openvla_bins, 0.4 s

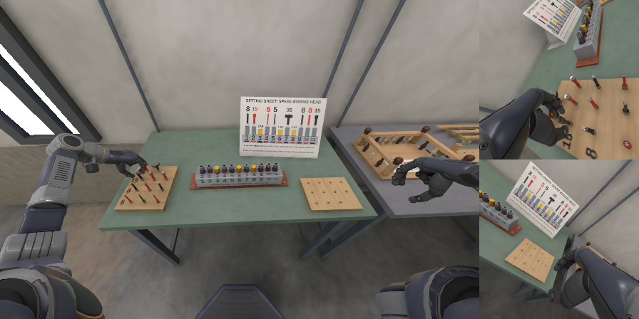R 441 79 421, -1 69 72, 0 -72 69, 36, tips 15 21 125, 24 72 126, 7 72 125, -10 40 66, -21 40 59. L -443 58 688, 0 70 72, -72 50 -49, 22, tips 15 -29 124, 24 -66 125, 6 -66 125, -10 -40 66, -22 -39 60. Base. Head 0 46. Camera 615, 0 -70 -72

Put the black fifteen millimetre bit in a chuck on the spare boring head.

128 128 128 128 128 128 95 128 128 128 128 128 128 128 128 128 128 128 128 128 128 128 128 146 145 128 128 128 24 128 124 128 128 133 128 128 132 128 128 128 128 128 128 128 128 128 128 128 128
